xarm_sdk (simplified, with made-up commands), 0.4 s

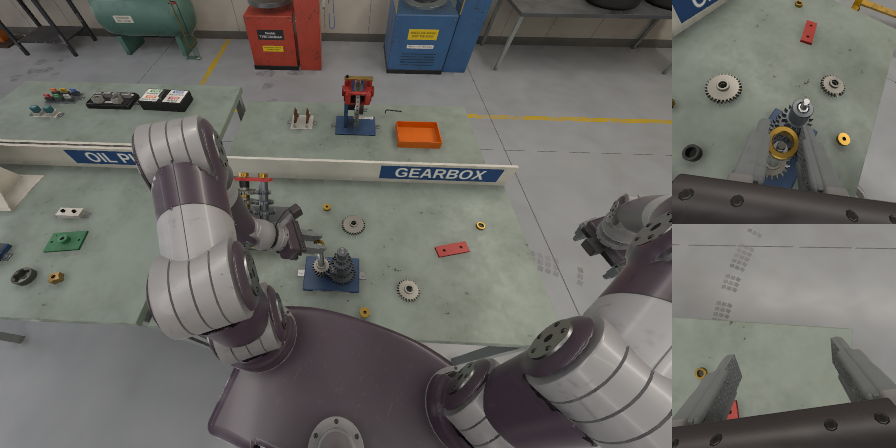R 483 -487 1111, 23 -39 -89, -87 -50 0, 94. L 335 182 1041, 45 -60 -66, -79 -61 1, 30. Base. Camera 9 22 1686, 52 17 -83, 31 -95 0
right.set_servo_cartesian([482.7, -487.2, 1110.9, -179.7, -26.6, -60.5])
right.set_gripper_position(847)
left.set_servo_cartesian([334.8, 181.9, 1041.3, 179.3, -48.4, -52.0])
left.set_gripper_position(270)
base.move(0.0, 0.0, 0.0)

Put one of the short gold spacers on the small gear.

right.set_servo_cartesian([482.3, -487.3, 1110.9, -179.7, -26.5, -60.5])
left.set_servo_cartesian([334.1, 180.7, 1031.8, 179.4, -48.5, -52.0])
left.set_gripper_position(183)
base.move(0.0, 0.1, 0.0)
